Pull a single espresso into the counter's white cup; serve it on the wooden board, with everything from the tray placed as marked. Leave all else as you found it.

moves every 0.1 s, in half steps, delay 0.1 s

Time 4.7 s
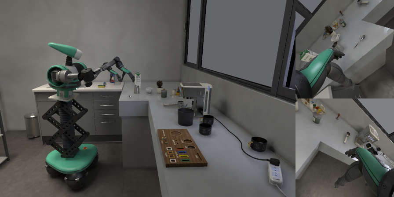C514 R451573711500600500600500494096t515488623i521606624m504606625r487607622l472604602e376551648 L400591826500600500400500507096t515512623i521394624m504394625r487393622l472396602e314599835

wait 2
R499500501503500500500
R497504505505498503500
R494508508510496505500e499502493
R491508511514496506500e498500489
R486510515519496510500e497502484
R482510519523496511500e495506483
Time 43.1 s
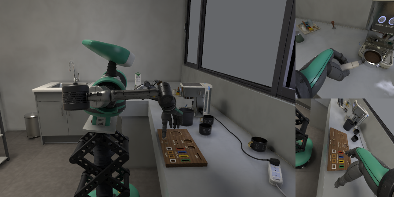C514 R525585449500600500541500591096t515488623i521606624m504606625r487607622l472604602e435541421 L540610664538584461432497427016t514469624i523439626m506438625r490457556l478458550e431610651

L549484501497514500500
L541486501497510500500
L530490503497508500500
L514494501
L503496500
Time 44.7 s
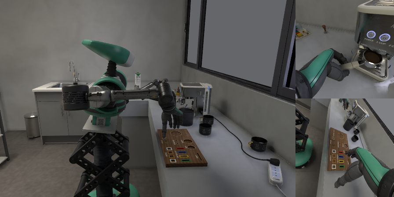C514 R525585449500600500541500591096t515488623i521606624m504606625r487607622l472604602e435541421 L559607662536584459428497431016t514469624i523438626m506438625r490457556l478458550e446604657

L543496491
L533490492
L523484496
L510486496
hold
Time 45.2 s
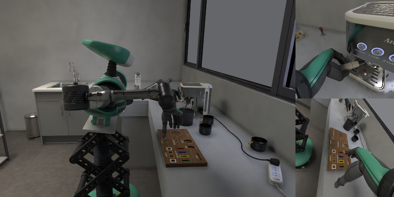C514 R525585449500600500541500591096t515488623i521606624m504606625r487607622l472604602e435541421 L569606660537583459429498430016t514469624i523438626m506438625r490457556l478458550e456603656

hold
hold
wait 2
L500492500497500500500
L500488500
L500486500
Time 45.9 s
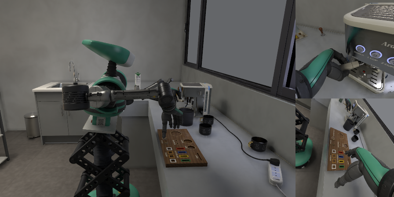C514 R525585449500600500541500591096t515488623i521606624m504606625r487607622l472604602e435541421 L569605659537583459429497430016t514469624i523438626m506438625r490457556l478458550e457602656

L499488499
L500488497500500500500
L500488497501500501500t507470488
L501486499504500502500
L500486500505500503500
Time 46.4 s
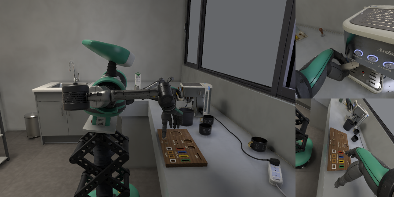C514 R525585449500600500541500591096t515488623i521606624m504606625r487607622l472604602e435541421 L569603659536584460429497430016t514469624i523438626m506438625r490457556l478458550e458601656

L499486501504500504500
L499486501504500504500
L499486501
L500484500
L499484499500500500500
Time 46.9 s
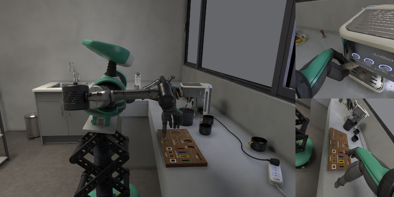C514 R525585449500600500541500591096t515488623i521606624m504606625r487607622l472604602e435541421 L569600659533587463429497430016t514469624i523438626m506438625r490457556l478458550e460599657

L499484499
L500484500
L500498500499500499500
hold
hold
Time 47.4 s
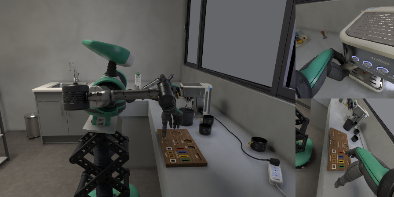C514 R525585449500600500541500591096t515488623i521606624m504606625r487607622l472604602e435541421 L569599659532588464429497430016t514470624i522439626m506438625r490457556l478458550e461598657

hold
hold
hold
L500496500497500497500
L500494500
L500490500
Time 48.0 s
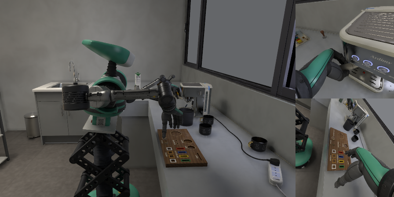C514 R525585449500600500541500591096t515488623i521606624m504606625r487607622l472604602e435541421 L569599659533587463429497430016t514470624i522439626m506438625r490457556l478458550e461598657

L499486499
L499484499
L500500500
hold
hold
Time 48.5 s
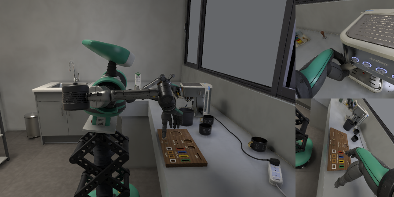C514 R525585449500600500541500591096t515488623i521606624m504606625r487607622l472604602e435541421 L569598659533587463429497430016t514470624i522439626m506438625r490457556l478458550e461598657

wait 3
L497494500
L497490500
L497486500500500497500
L500484500
L500486500
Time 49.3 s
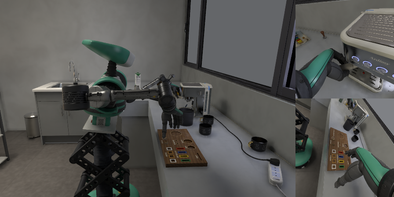C514 R525585449500600500541500591096t515488623i521606624m504606625r487607622l472604602e435541421 L569597659534587463428498430016t514470624i522439626m506438625r490457556l478458550e461598658

L497486500
L497484500
L500498500
Lt508469488m499514493
hold
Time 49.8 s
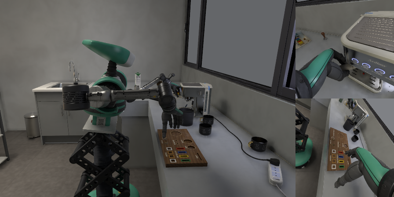C514 R525585449500600500541500591096t515488623i521606624m504606625r487607622l472604602e435541421 L569596659534587464429498430017t514470624i522439626m506438625r490457556l478458550e461598658

hold
hold
hold
L497498500499498499500
L495496497499494499500
L492496494499490501500
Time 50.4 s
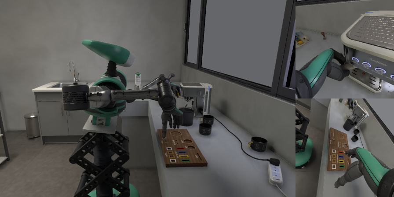C514 R525585449500600500541500591096t515488623i521606624m504606625r487607622l472604602e435541421 L569596659534587464429498430017t515470624i522439626m506438625r490457556l478458550e461598658

L491496492499488501500
L491496492500486500500
L492496491499486499500
L492496491499488499500
L492498491499488501500
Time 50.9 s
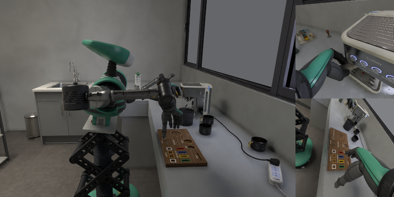C514 R525585449500600500541500591096t515488623i521606624m504606625r487607622l472604602e435541421 L567596657538587468438498422017t515470624i522439626m506438625r490457556l478458550e460599657

L491498490500486500500
L491498490499486499500
L492498491499488499500
L493496493499488501500
L493496493500490500500
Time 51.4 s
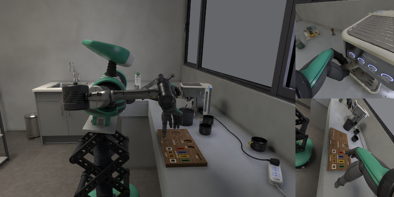C514 R525585449500600500541500591096t515488623i521606624m504606625r487607622l472604602e435541421 L565596655541587472447498415017t515470624i522439626m506438625r490457556l478458550e460600656

L496498496499494499500t506469487
hold
hold
L499496499500498500500
L496496493500492500500
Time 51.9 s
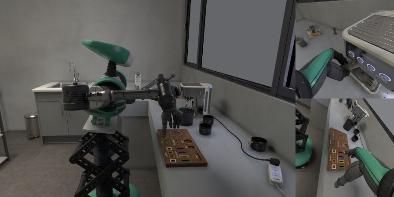C514 R525585449500600500541500591096t515488623i521606624m504606625r487607622l472604602e435541421 L564596655542587474450498413016t514470624i522439626m506438625r490457556l478458551e460601656

L492498488500486500500
L490500482500478500500
L487500477500472500500
L487500471500468500500
L487500471499466501500
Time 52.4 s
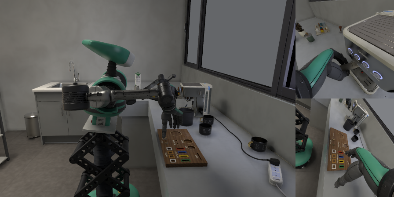C514 R525585449500600500541500591096t515488623i521606624m504606625r487607622l472604602e435541421 L562596651546587481466498406016t514470624i522439626m506438625r490457556l478458551e462602654

L490502471499466501500
L493502471500468500500
L496502477500476500500
L497500481500482500500
L498502486499484501500
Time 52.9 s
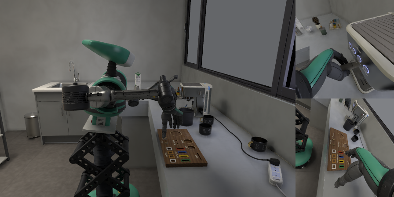C514 R525585449500600500541500591096t515488623i521606624m504606625r487607622l472604602e435541421 L561596645549587494492497400016t515470624i522439626m506438625r490457556l478458551e469604648

L498500486499484501500
L499498484500486500500
L501500486500488500500
hold
L499500493t506471488i498518493m500516492
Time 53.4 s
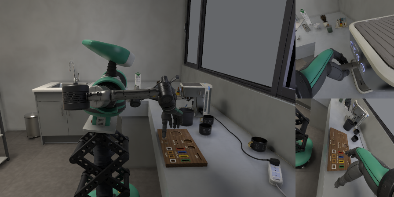C514 R525585449500600500541500591096t515488623i521606624m504606625r487607622l472604602e435541421 L560596642550587500505497400016t514469624i523438626m506437625r490457556l478458551e474604644

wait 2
L500498497499500499500
Lm498517491
L500498497
hold
L499498499499500499500
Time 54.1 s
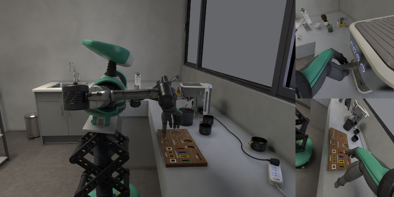C514 R525585449500600500541500591096t515488623i521606624m504606625r487607622l472604602e435541421 L560596642550587499505497400016t514469624i523438626m504437625r490457556l478458551e474604644

hold
hold
hold
L499498499
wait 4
L499498499500500500500t504485496i499510497m501508497
Lt500499500i500501500m500501500
Lt500501500i500499500m500499500
Lt500501500i500498500m499498500
L500500500t500501499i499498499m500498499
Lt500502499i499498499m500498499
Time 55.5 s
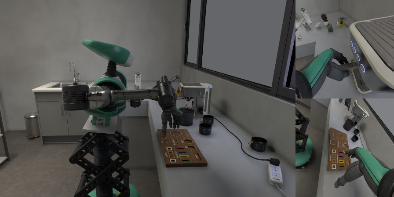C514 R525585449500600500541500591096t515488623i521606624m504606625r487607622l472604602e435541421 L560596642550587499505496400021t513471624i523436626m504434626r490457556l478458551e474604644

Lt501508500i500491499m500492499r500502503l501502502
Lt501510501i501489500m501489500r500501503l500502503
Lm501492500r500502506l501502508
Li501497500m502497500r500501504l500502506
Lt501502500l500501505
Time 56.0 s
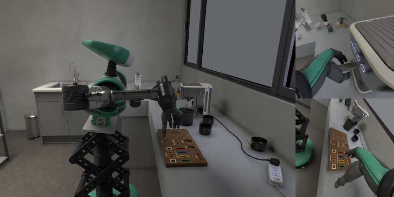C514 R525585449500600500541500591096t515488623i521606624m504606625r487607622l472604602e435541421 L560596642550587499505496400041t514481625i523425625m505424625r490459561l479461556e474604644

Lm501501500r500500502l500500506
L506486489503504497500r500500502l501500506e499462538
L496482490503504500500r500500502l501499505e489392596
L480482502503500503500r500500502l500500501e477376601
L463484509l500499498e471406569
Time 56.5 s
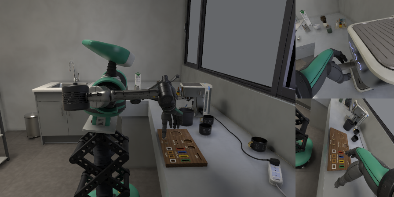C514 R525585449500600500541500591096t515488623i521606624m504606625r487607622l472604602e435541421 L560594641550587501504499400042t515482624i524425625m506425625r490459564l479461564e472588658

L445478504r500501501l500500496e459430553
L428478503r500501501l500500498e445438549
L429484504499500501500l500500498e445456538
L447492504l500500499e458474525
L473500503
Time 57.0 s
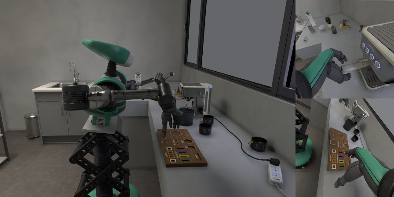C514 R525585449500600500541500591096t515488623i521606624m504606625r487607622l472604602e435541421 L545590642550587501504499400042t515482624i524425625m506425625r490460566l479461560e461575668

hold
hold
hold
Li500499500
Lt500508501i500489500m500495500r500500502
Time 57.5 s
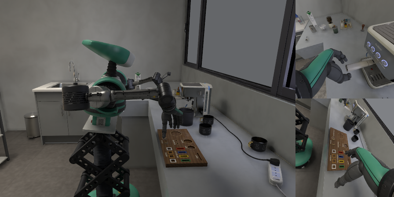C514 R525585449500600500541500591096t515488623i521606624m504606625r487607622l472604602e435541421 L543590642549587501504499400042t515482624i524425625m506425625r490460566l479461560e460575669

Lt499525499i499476497m499484499r499499514l501502506
Lt499541492i498458489m499466494r497473543l499492531
Lt500543484i497460486m498453485r496430543l494456545
Lt499529485i498474488m498465486r497413521l489419521
Lt500516488i499486490r500436496l492427497
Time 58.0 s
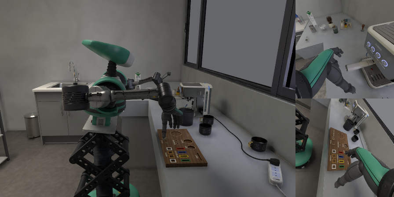C514 R525585449500600500541500591096t515488623i521606624m504606625r487607622l472604602e435541421 L543590642549587501504499400096t515528614i521377613m505378614r486399616l473420606e460575669

Lt501508493m499492495l496459482
Lt501503496r501491495l501489490
Lm500497498l500493492
B500505502
B500514505
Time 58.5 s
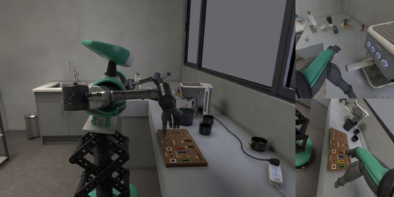C514 R525585449500600501541500591096t515488623i521606624m504606625r487607622l472604602e436541421 L543590642549587501504499400096t515536606i521371607m504370608r487369605l469376584e460575669

B500524508
B500532511
B500541515
B500548517
B500553519
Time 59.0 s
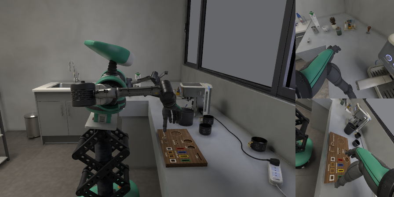C514 R527585471500600501537500593096t515488623i521606624m504606625r487607622l472604602e439541439 L537590665549587503509499400096t515536606i521371607m504370608r487369605l469375583e452575688

B500557521
B500561522
B500564523
B500564523
B499562523
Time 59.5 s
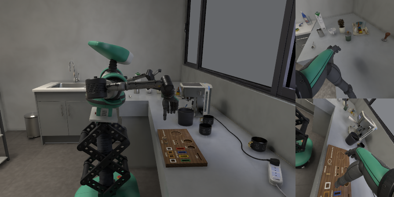C514 R529585511500600500529500596096t515488623i521606624m504606625r487607622l472604602e443541471 L523590704549587507516499401096t515536606i521371607m504370608r487369605l469375583e437575721

B499559521
B500555520
B500550518
B500544516
B500536513
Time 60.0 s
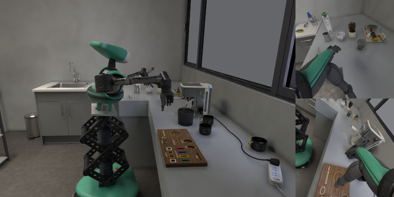C514 R527585542500600500523500597096t515488623i521606624m504606625r487607622l472604602e445541495 L509590735548587510523498403096t515536606i521371607m504370608r487369605l469375583e424575743

B500527510
B500518506
B500509503
hold
hold
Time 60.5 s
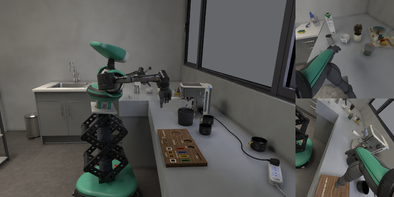C514 R526585555500600500520500598096t515488623i521606624m504606625r487607622l472604602e445541508 L503590748548587511525498403096t515536606i521371607m504370608r487369605l469375583e416575756

L500498497
hold
hold
L498496518502494496500t500496504i500504504m500505504r500505504l501504505
L498492534505488493500t500490509i500510509m500510509r500511509l503509510
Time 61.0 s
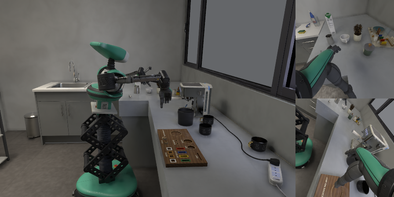C514 R526585555500600500520500598096t515488623i521606624m504606625r487607622l472604602e445541508 L503589749549586512526499404096t515536607i521371608m504371609r487370606l469376584e415575756

L497498559508480491500t500489509i500511509m500512509r500513510l502510511
L494510578509472486500t500491507i500512509m500512509r500512509l502510510
L492518593509468484500t500493504i500505504m500505504r500506504l500505504
L492520596511468482500t500495503i500505503m500505503r500504502l500504503
L495520596511468482500t500496503i500503502r500502501
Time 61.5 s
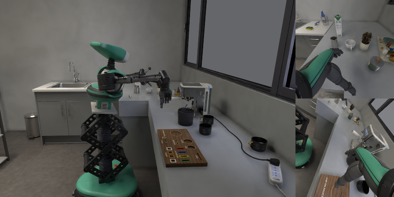C514 R526585555500600500520500598096t515488623i521606624m504606625r487607622l472604602e445541508 L502591767553580528546501411096t515523617i521384619m504384620r487385617l472389598e411573756

L493520595512466484500t500499501i500505502m500503501
L495520593512466484500t500505497i500501501m500501501e500504500
L496522595512468484500t500500499
L495520596511468482500t500498500
L495522593511466482500
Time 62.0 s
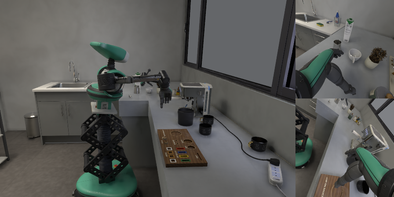C514 R526585555500600500520500598096t515488623i521606624m504606625r487607622l472604602e445541508 L501596792553568551569500428096t515522618i521387620m504387622r487386618l472392600e410574756

L496522595511466482500
L498522593512466484500
L498522593512468484500
L498524588511470485500
L500524572508476488500e546512488
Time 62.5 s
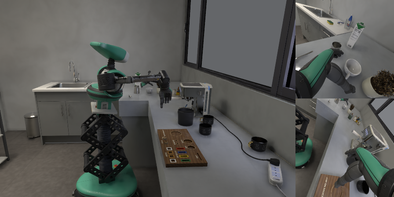C514 R526585555500600500520500598096t515488623i521606624m504606625r487607622l472604602e445541508 L499602820543554573588493453096t515519619i521387620m504387622r487386618l472392600e420582753

L503522551506484492500
L503512527503492495500
hold
hold
hold
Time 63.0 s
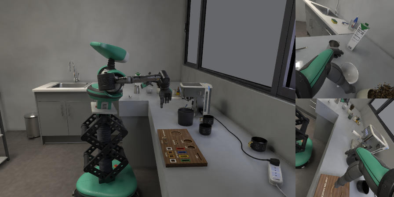C514 R526585555500600500520500598096t515488623i521606624m504606625r487607622l472604602e445541508 L499605827539550577591490460096t515519619i521387620m504387622r487386618l472392600e425583752

L505516509
L510532520
L514542528
L515542529
L513540526
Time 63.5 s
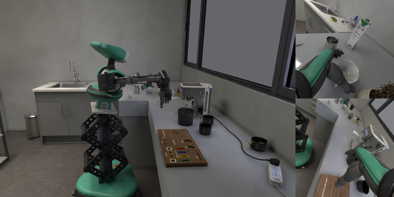C514 R526585555500600500520500598096t515488623i521606624m504606625r487607622l472604602e445541508 L502612831539550577591490460096t515519619i521387620m504387622r487386618l472392600e429584750

L512534522
L510530520
L509524519
L505516512
hold
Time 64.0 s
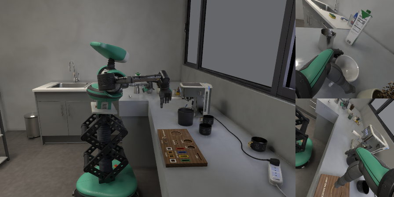C514 R526585555500600500520500598096t515488623i521606624m504606625r487607622l472604602e445541508 L504620837539550577591490460096t515519619i521387620m504387622r487386618l472392599e438586746

Ll499497498
hold
Ll500498498
hold
Lt500496503i500507504m500506503r500505503l501509506
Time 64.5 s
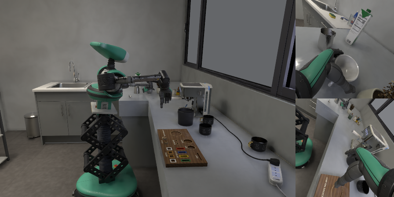C514 R526585555500600500520500598096t515488623i521606624m504606625r487607622l472604602e445541508 L504620837539550577591490460096t515519619i521387620m504387622r487386618l472389598e438586746

Lt500491505i500512505m500511504r500511504l500510507
Lt500490505i500515504m500512503r500512503l500510506
Lt500489503i500510502m500511501r500511501l500508504
Lt500501499i500498499m500511500r500511500l500507504
Lt500503498m500512500r500513500l500502501
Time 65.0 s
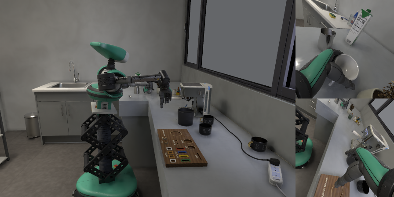C514 R526585555500600500520500598096t515488623i521606624m504606625r487607622l472604602e445541508 L504620837539550577591490460095t515511623i521399625m504403625r488402621l472403606e438586746

Lm500512500r500513500l500501501
Lt500498501i500506502m500499500r500501500l500502501
Lt500486504i500512503m500498500
Lt500476505i499515503m500501500
L500490500t500478504i499513502m500507500
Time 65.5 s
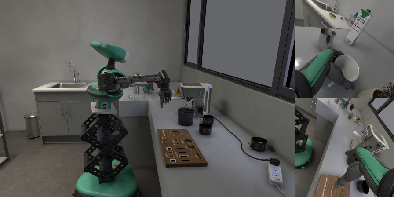C514 R526585555500600500520500598096t515488623i521606624m504606625r487607622l472604602e445541508 L504620837539550577591490460090t515509623i521402626m504407625r488408621l472407608e438586746

L500476500t500481503i499513501m500513499
L493462490t501478504i500517500m500515498r500506500l501505501
L482458468i500515500
L471466443t502476505m501514499l500504501e432496526
L462476427t501475504i500511501r500503500
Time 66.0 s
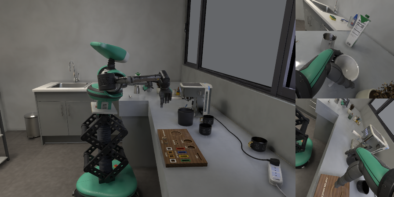C514 R527585555500600500520500598096t515488623i521606624m504606625r487607622l472604602e445541508 L501613831539550577591490460089t515511623i520406625m503407625r487410621l473412609e430585750

L458488417
L458492414r500502500e432508507
L458492414e441520499
L458490414t499476504i500513501r500503500e447528491
L458492417e451532487
